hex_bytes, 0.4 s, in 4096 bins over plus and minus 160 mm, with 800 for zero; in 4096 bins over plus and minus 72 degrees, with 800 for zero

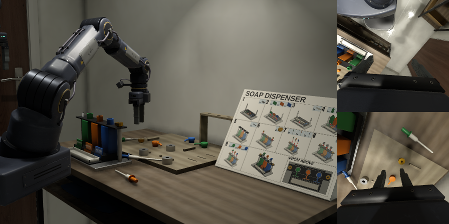R -119 294 1587, 0 100 -1, 30 1 95, 39. L -641 68 1445, 0 100 0, -93 0 37, 110. Base. Camera 1192, 0 16 99, 100 0 0

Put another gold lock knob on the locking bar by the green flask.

812986A4E7FA7F86C4A4A800800800800800800000800800800
